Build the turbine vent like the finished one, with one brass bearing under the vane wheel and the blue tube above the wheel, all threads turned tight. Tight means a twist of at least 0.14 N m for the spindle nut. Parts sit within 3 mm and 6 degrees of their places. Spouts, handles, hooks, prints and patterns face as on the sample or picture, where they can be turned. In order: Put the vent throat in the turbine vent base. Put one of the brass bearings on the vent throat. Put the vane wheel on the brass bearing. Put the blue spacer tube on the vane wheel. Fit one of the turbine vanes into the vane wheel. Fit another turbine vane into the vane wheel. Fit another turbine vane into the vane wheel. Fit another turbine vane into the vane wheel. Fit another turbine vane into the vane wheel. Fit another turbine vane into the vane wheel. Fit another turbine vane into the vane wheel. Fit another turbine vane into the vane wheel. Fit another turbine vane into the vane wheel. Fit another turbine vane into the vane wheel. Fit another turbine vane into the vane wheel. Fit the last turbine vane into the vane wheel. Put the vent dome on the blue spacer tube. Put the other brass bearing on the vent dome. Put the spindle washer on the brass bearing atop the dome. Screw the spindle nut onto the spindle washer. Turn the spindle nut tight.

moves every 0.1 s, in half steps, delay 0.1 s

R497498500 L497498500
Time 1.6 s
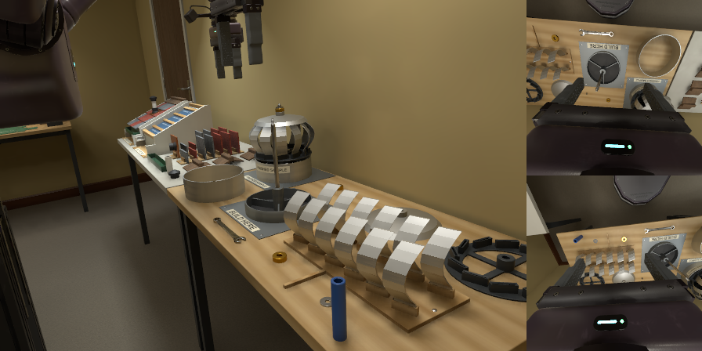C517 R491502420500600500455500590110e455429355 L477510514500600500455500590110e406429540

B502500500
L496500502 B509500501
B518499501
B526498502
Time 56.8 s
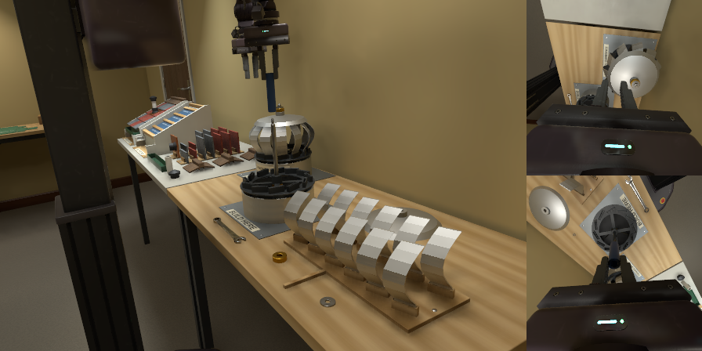C517 R503515512500600500401500513020e526422446 L488515599500600500588500547022e417426590

R498522499
R497524498
R498524496
R500522497
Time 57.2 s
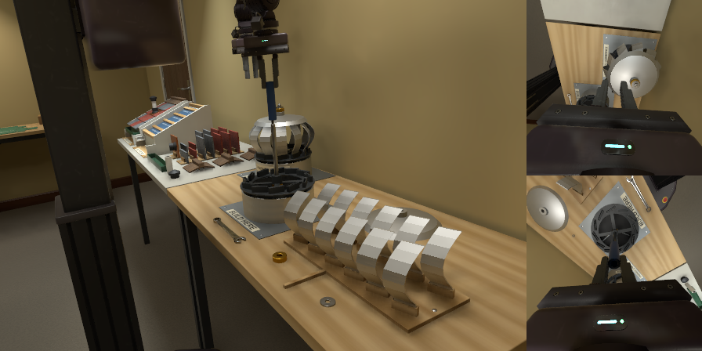C517 R503520513501600500401501513020e527425447 L488515599500600499588500547022e417426590

R500524497
R500536497e500516513
R500548497e501520516
R500558497
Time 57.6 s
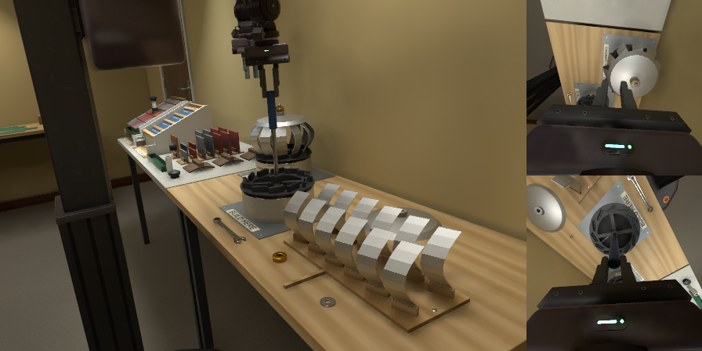C517 R503528513501600500401501513020e527429450 L488515599500600500589500547022e417426590

R500566497
R501568496
R501566496
R501566496
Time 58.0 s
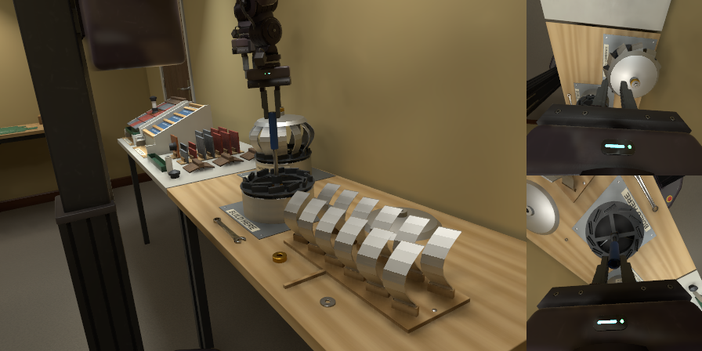C517 R503542513500600500401500513020e529438453 L488515599500600499588500547022e417426590

R501564496e497536520
R501548496
R501532496
R501520496
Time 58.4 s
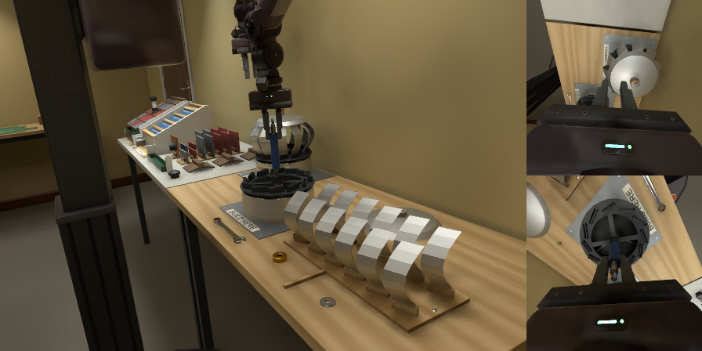C517 R503555513501600500401501513020e528444456 L488515600500600499588500547022e417426590

R501514496
hold
hold
R501500496500500500515
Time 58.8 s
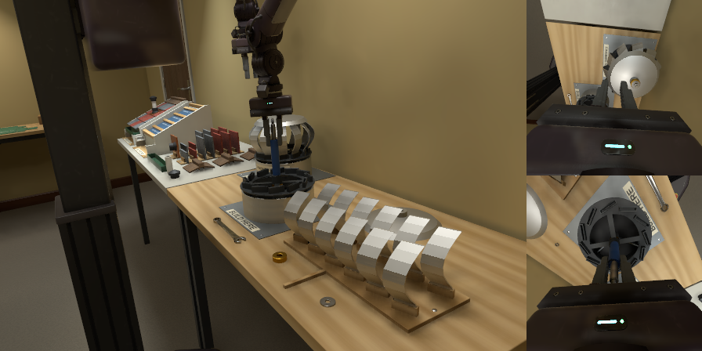C517 R503557513501600500401501513020e528446457 L488515599500600499589500547022e417426590

hold
hold
hold
hold
hold
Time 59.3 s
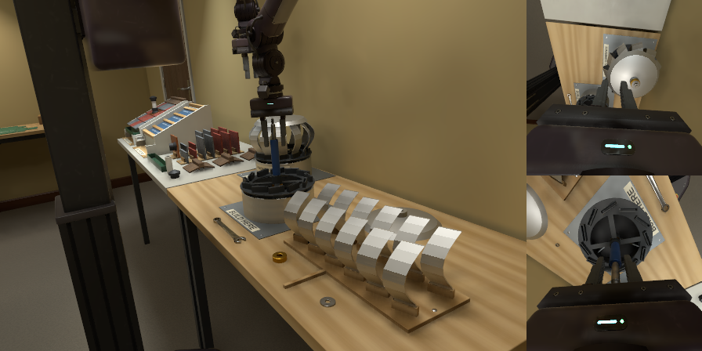C517 R503558512501600500401501513035e528446457 L489515599500600500589501547022e417426590

hold
hold
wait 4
R498498499
hold
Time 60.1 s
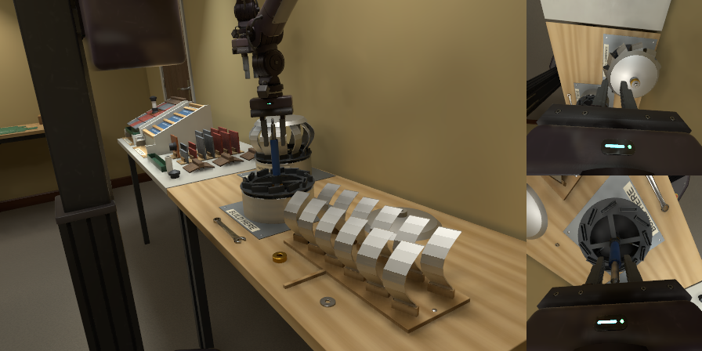C517 R503558512501600500401501513035e528446457 L488515599500600499589500547022e417426590

R498498499
hold
hold
R500486497
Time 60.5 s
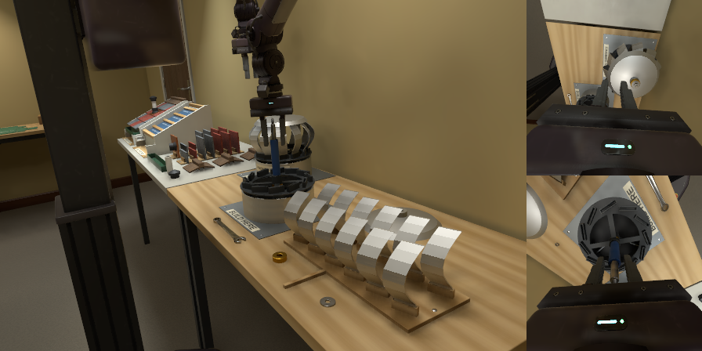C517 R503557513501600500401501513035e528446457 L488515599500600499589500547022e417426590

R500470497
R498446496
R496426495e498454486
R498424493e497450485
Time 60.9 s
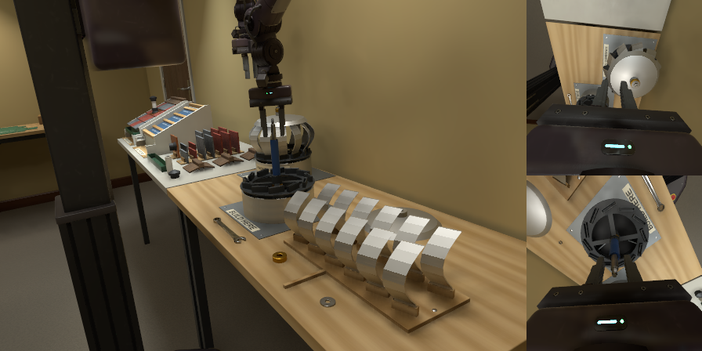C517 R503546513501600500401501513035e528439454 L488515599500600499589500547022e417426590

R499436489500504500500
R500466474500510500500
R503498457500518500511
R506526434501528498500
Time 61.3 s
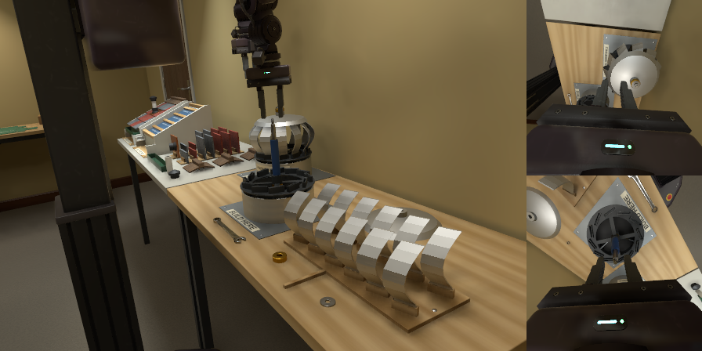C517 R503539508501600500402501521035e530434448 L488515600500600499588500547022e417426590

R508544415504538498500
R508554402503542500500e528532428
R507558396503546500500e523540424
R508560395504546498500e522562403
